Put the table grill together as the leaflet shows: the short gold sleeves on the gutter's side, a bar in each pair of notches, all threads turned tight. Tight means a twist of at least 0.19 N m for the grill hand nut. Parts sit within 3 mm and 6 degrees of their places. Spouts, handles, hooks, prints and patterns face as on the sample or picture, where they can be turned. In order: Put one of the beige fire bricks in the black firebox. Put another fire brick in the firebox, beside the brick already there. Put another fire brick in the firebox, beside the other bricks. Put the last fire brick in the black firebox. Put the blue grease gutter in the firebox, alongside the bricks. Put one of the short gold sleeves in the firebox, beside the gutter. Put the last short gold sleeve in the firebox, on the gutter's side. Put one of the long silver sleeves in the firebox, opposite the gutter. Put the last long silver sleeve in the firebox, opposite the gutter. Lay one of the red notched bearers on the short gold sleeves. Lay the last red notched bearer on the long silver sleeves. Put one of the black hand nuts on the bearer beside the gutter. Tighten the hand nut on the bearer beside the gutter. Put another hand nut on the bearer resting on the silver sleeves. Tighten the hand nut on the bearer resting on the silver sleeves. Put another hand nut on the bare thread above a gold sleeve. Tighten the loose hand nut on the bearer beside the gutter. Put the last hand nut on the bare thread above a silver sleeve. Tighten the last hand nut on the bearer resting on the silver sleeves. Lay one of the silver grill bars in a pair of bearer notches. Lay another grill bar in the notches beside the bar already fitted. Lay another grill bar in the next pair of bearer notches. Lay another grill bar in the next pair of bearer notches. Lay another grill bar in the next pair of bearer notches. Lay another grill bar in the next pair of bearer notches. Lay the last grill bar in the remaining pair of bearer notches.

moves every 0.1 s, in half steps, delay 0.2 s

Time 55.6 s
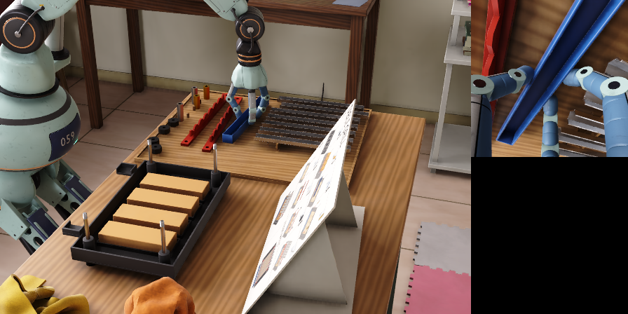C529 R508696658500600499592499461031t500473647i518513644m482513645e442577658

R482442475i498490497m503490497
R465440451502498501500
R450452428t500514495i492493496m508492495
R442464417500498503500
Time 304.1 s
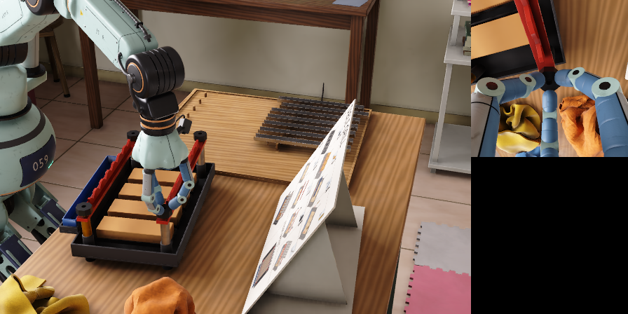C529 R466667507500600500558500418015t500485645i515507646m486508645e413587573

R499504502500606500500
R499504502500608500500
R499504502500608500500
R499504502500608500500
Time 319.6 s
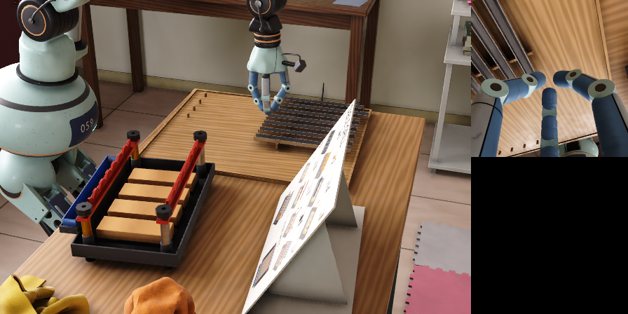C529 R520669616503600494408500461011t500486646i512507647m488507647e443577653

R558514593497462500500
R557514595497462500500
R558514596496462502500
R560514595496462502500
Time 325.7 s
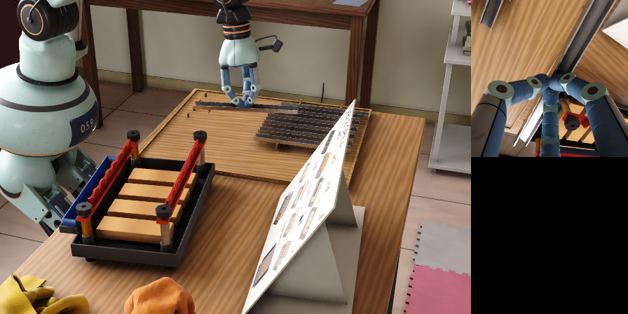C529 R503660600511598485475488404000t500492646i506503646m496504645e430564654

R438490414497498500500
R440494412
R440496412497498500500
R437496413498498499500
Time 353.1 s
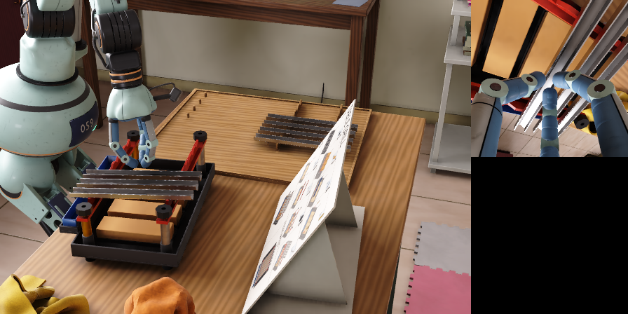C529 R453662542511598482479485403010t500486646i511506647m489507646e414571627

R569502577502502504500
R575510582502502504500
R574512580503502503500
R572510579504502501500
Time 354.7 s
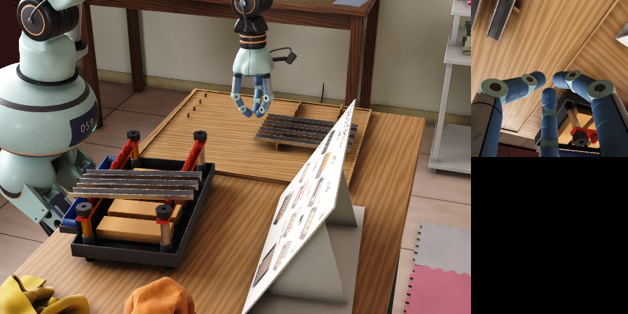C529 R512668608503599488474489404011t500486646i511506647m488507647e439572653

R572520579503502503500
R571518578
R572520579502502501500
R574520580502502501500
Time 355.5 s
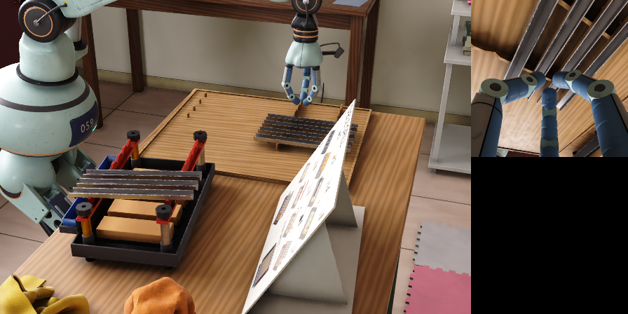C529 R543677643498600491471491405011t500486646i511506647m488507647e459595665

R514526514501502498500
hold
hold
hold
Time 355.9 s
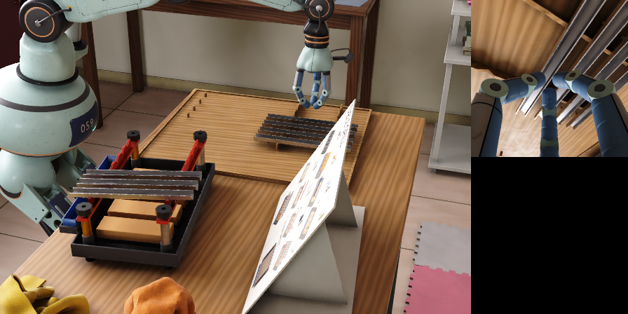C529 R549682649497600491470491405011t500486646i511506647m488507647e465608669

hold
hold
R501500498
hold
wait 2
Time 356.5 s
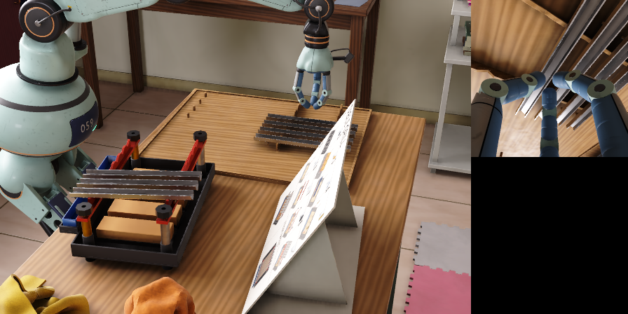C529 R549682649498600492470491405011t500486646i511506647m488507647e465608668

R500516500
R500534500
R500542500
R500540500
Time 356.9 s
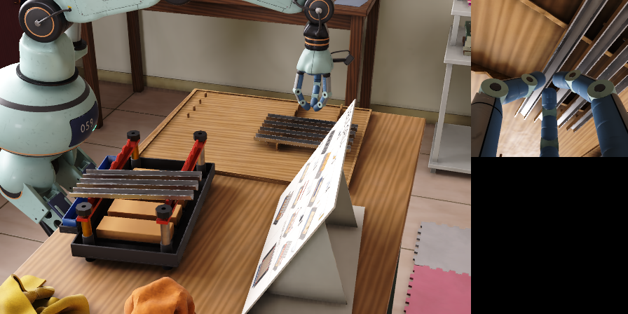C529 R549684649498600492470491405011t500486646i511506647m488507647e466609668

R500532500
R500524500
R500514500
Ri501501500
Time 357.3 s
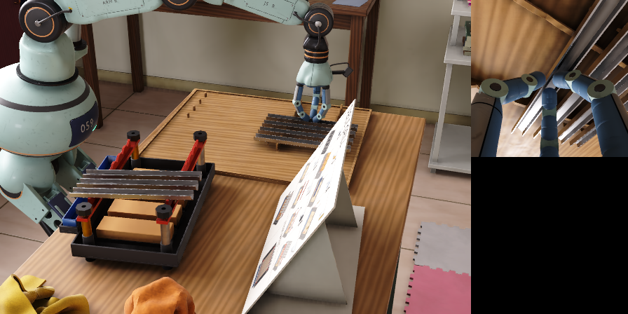C529 R549692649498600492470491405011t500486646i511506647m488507647e466612668

hold
Rm499501500
Rt500505500i496499500m504498500
hold
Rt500505500i496498500m504498500
Rt500499500i496497500m505497500
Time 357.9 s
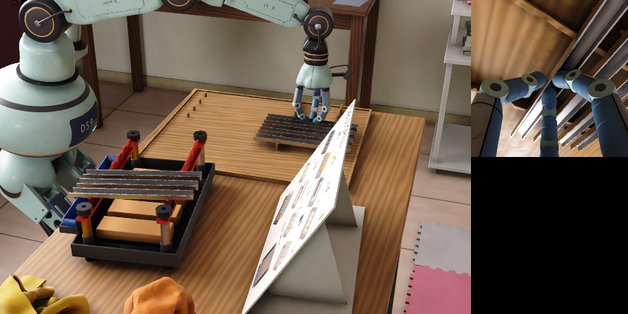C529 R549693649498600492470491405009t500487646i511506646m489506646e467613668

Rt500499499i496497500m505497499
Rt500502499i497498500m503497499
Rt500510496i491495494m509494494
R499504502t500517492i483490487m517489487
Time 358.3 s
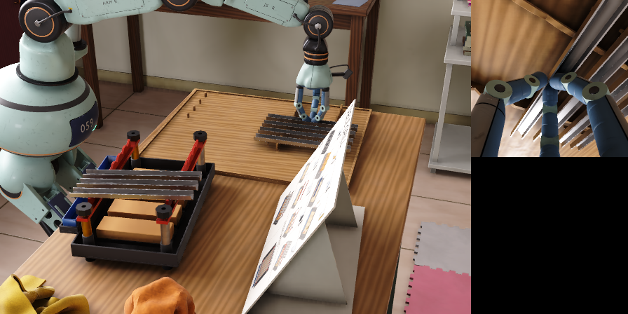C529 R549693649498600491470491405003t500488647i507505647m493505647e467613668

R499500502t500521488i478486481m523486481
R500486500
R497468497t500520488i479487483m522487483
R487446484
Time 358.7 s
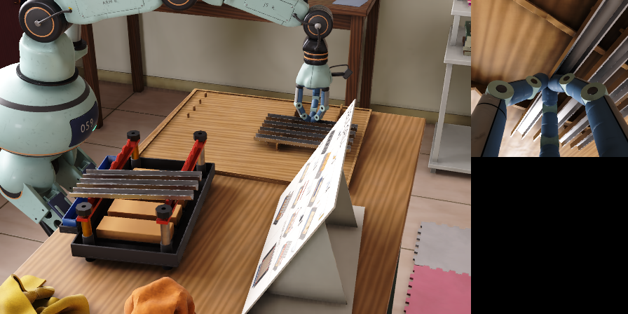C529 R549693649498600491470491405000t500491647i505503645m494504646e466612668

R471432469498498499500
R449438448
R433452433498498499500
R428462424498496499500
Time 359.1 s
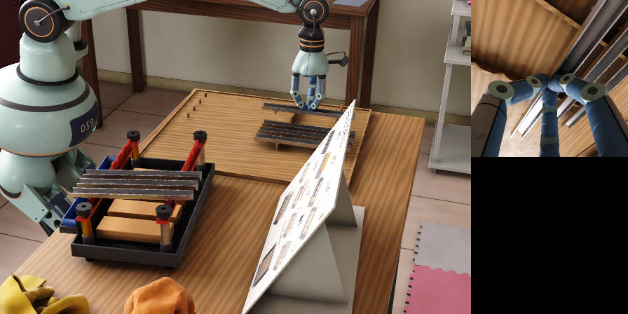C529 R544682644498600491471491405000t500491646i505503645m495504646e463603667

R427464422
R427464422497498500500
R427464422497498500500
R425464424498498499500
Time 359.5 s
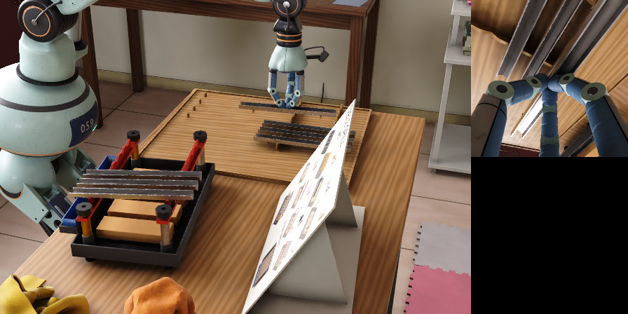C529 R529674628500600490473490404000t500491646i505503645m494504646e452585660

R425464424498498499500
R428464424497496500500
R428464424
R427464422497498500500
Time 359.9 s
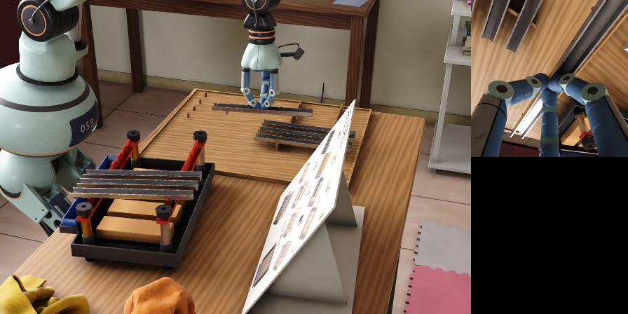C529 R512666611501599489474489404000t500491646i505503645m494504646e441573655

R425466424498498499500
R425470424498498499500
R425476421497498500500
R423484420497496500500
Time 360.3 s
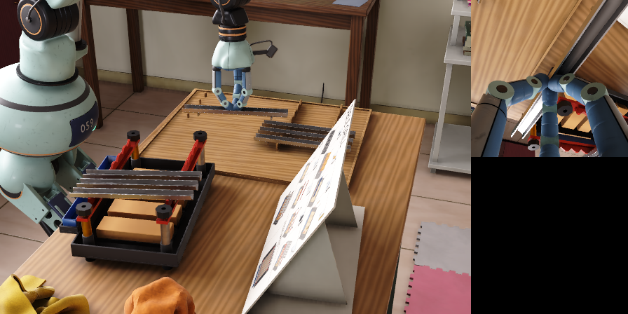C529 R496659594502599488476489404000t500491646i505503645m494504646e431566651

R423494420
R422496419497498500500
R422496419497498500500
R422496419498498499500
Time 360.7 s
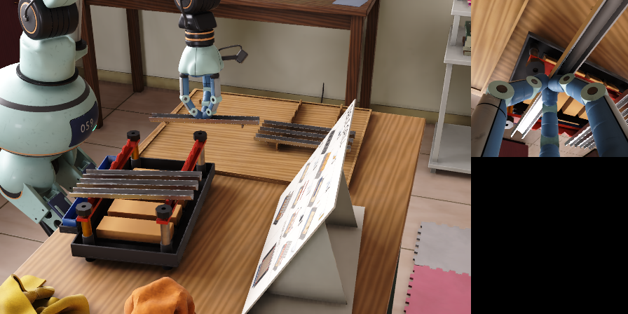C529 R480656576503599487478488403000t500491646i505503645m494504646e424564646

R422498419497496497500
R425500421
R433504430497498500500
R452516451
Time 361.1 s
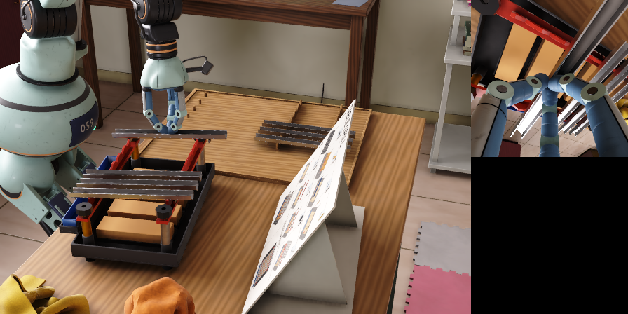C529 R463656558505599485481486403000t500491646i505503645m494504646e418565638

R473524473
R490518490
hold
hold
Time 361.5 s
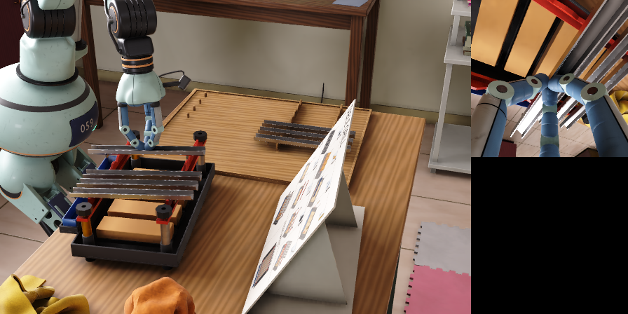C529 R454660549505599485481486403000t500491646i505503645m494504646e415568632

hold
hold
R502512501
R502524501
R502528501
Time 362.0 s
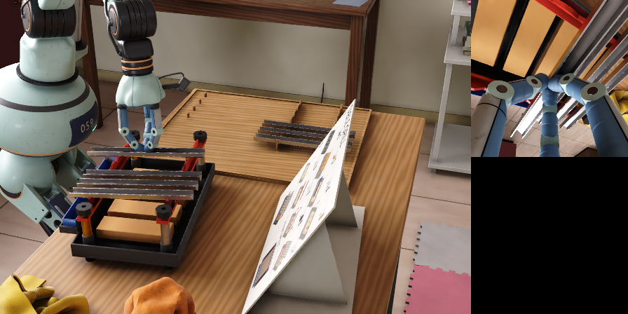C529 R454660549505599484481485403000t500491646i505503645m494504646e415568631

R499524502
R499520502
R500516500
R502508501500498500500
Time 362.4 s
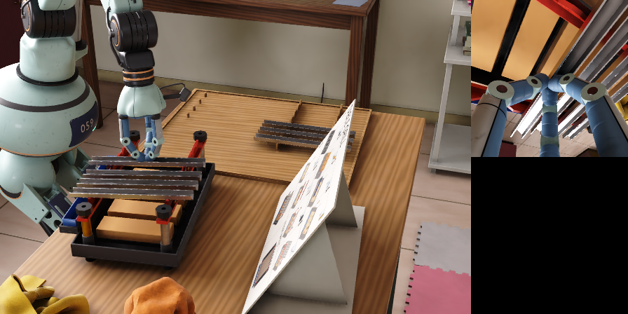C529 R454666549505599484481486403000t500491646i505503645m494504646e416569630

hold
R500498500
hold
R500500500t500515492i484490488m517490488
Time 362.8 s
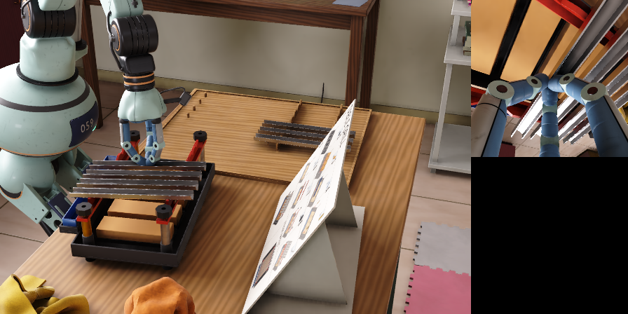C529 R454668549505599484482486403000t500491646i505503645m494504646e416570630

Rt500505498i494496497m506496497
R500496500t500499500i501500500m499500500
Rt500497500i503501500m497501500
Rt500496499i503502499m497502499
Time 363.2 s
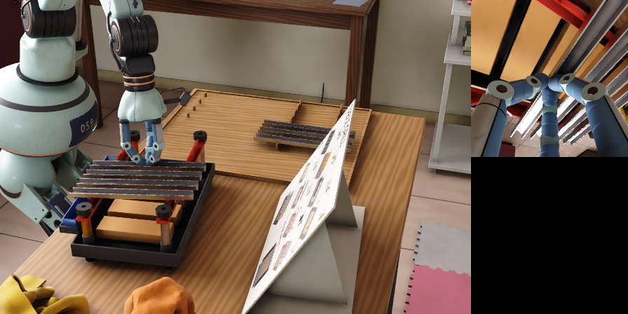C529 R454668549505599484482486403000t500490647i505504646m494504646e416570629

hold
Rt500499500i503502500m498502500
Ri503501501m498501501
Ri503501501m498501501
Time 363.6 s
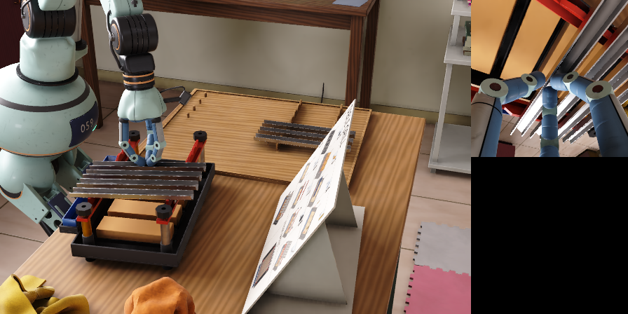C529 R454668549505599484482485403007t500486646i508506645m491506646e416570630

R499502502
hold
Rm499500500
hold
hold
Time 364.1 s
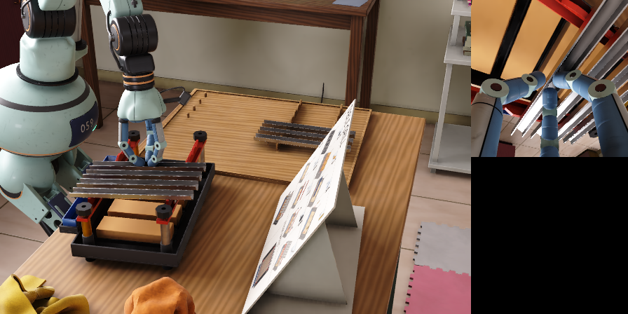C529 R454668549505599484482486403011t500486647i511507646m489507647e416570630

R500484500
R502468501
R510452510
R524446525500502500500
R547466546
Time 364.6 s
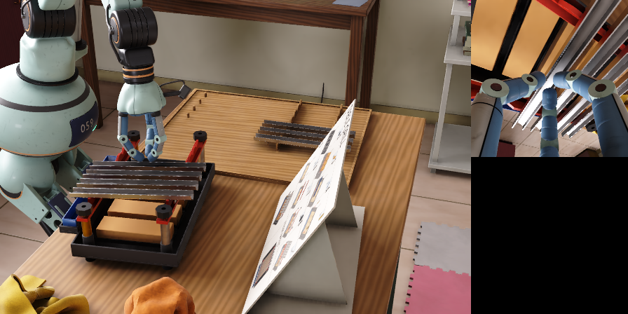C529 R454663550505599484482485403011t500486647i512507646m488507646e416569631

R566494564502502501500
R574510570503504503500
R576514575
R574514573503502500500
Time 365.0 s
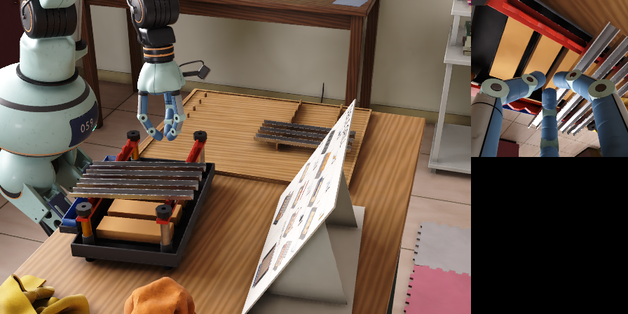C529 R466658561504599485480486403011t500486647i512507646m488507646e418565637

R574512573503502500500
R577514573502502501500
R576516572502504501500
R574518573
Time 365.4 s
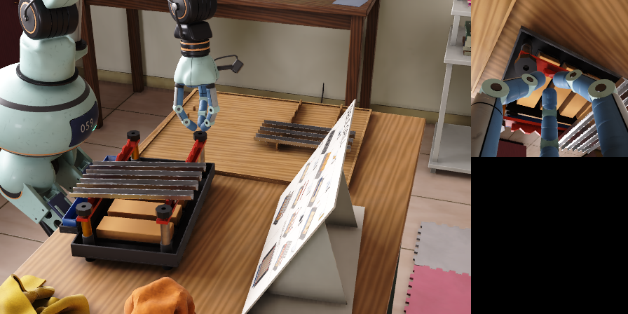C529 R482661577503599486479487403011t500486647i512507646m488507646e424565643

R573520572503502500500
R573520572504502501500
R576520572
R577522573502504501500
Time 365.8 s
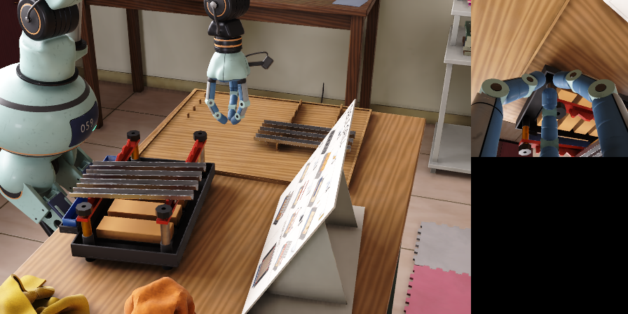C529 R496664591502599487477488404011t500486647i512507646m488507646e432568648

R573520572502504501500
R573520572503502500500
R574522573503502500500
R574522570502502501500
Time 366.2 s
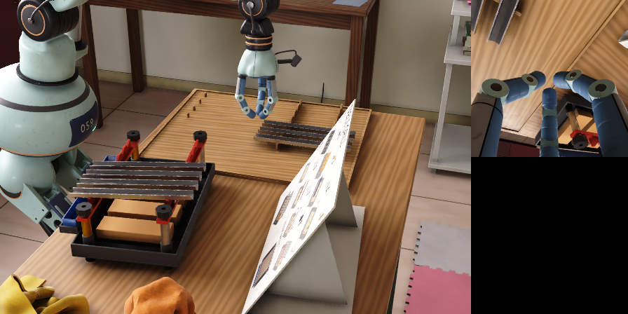C529 R514669608500599489475489404011t500486647i512507646m488507646e441575652

R573520572502504501500
R573520572503504500500
R574522570503502500500
R570526567
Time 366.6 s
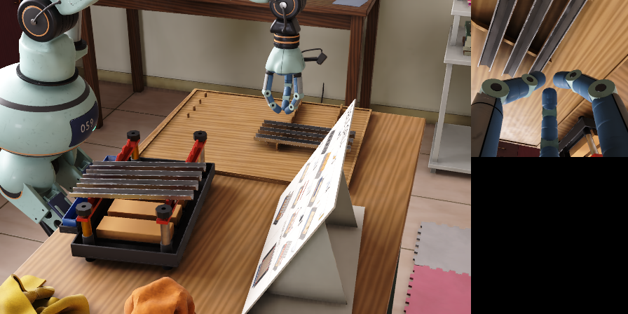C529 R530674624498599490472490404011t500486647i512507646m488507646e451585657

R562528560502502501500
R541530541
R522532520
R508520506
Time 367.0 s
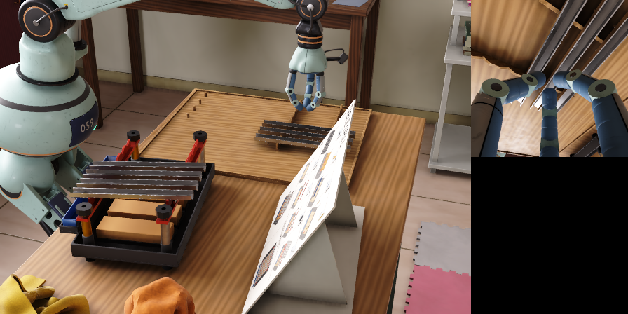C529 R544679638497600491471491405011t500486647i512507646m488507646e462601663

hold
hold
hold
R500516500
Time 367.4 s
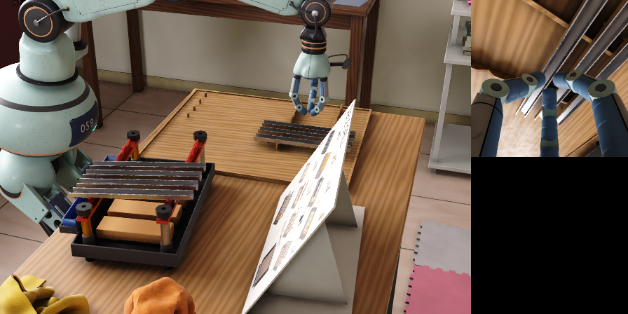C529 R546683640497600491471491405011t500486647i512507646m488507646e464606664

R500534500
R500542500
R498540499
R501532498
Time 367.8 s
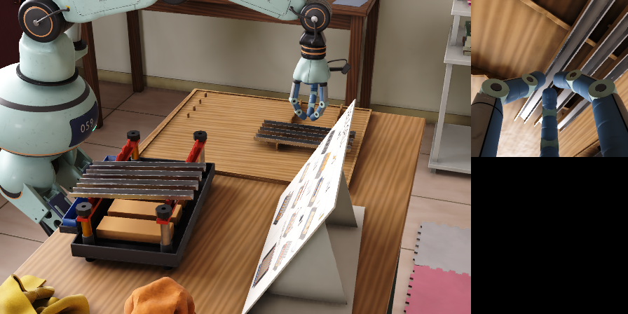C529 R546687640497600491471491405011t500486647i512507646m488507646e464608664

R500524500
R500514500
hold
hold
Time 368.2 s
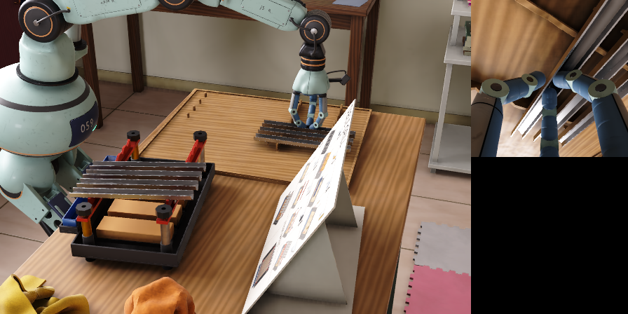C529 R546694640497600491471491405011t500486647i511507646m488507646e465611664

Rt500505500i496498501m504498501
hold
Rt500506500i496498500m505498500
Rt500501499i494496499m506496499
Rt500505498i494496497m506496497
